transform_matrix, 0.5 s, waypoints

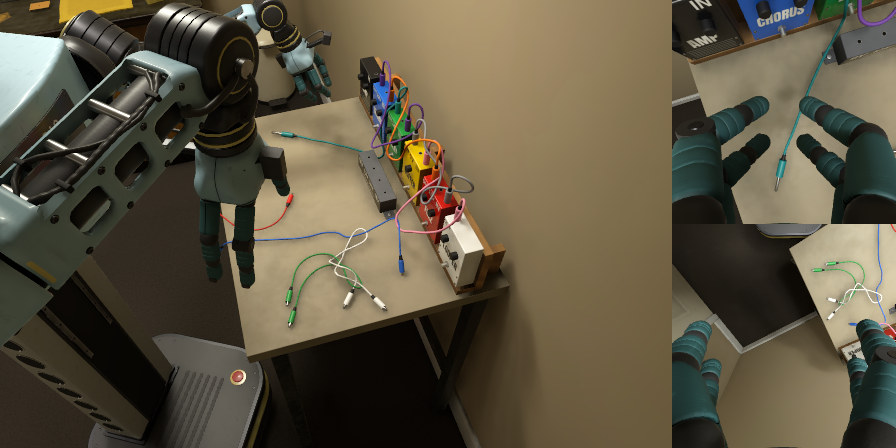R 411 -31 445, 0 0 -100, 0 100 0, 112, tips 19 -66 131, 19 66 131, -19 66 131, -19 -66 131. L 309 611 154, 41 8 -91, 19 -98 0, 23, tips 18 20 131, 19 -20 131, -19 -20 131, -19 19 131. Base. Camera 604 -349 888, -17 60 -78, 97 23 -4
right matrix: -1.000 0.000 -0.002 0.411 0.000 1.000 -0.001 -0.031 0.002 -0.001 -1.000 0.445; gripper: 0.112; thumb: 0.019 -0.066 0.131; index: 0.019 0.066 0.131; middle: -0.019 0.066 0.131; ring: -0.019 -0.066 0.131
left matrix: 0.891 0.187 0.414 0.309 0.169 -0.982 0.082 0.611 0.422 -0.003 -0.907 0.154; gripper: 0.023; thumb: 0.018 0.020 0.131; index: 0.019 -0.020 0.131; middle: -0.019 -0.020 0.131; ring: -0.019 0.019 0.131
base: 0.000 0.000 0.000

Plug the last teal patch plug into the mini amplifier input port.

right matrix: -1.000 0.000 -0.002 0.411 0.000 1.000 -0.001 -0.030 0.002 -0.001 -1.000 0.445
left matrix: 0.998 -0.032 0.045 0.236 -0.032 -1.000 -0.001 0.599 0.045 0.000 -0.999 0.061; thumb: 0.018 0.020 0.132
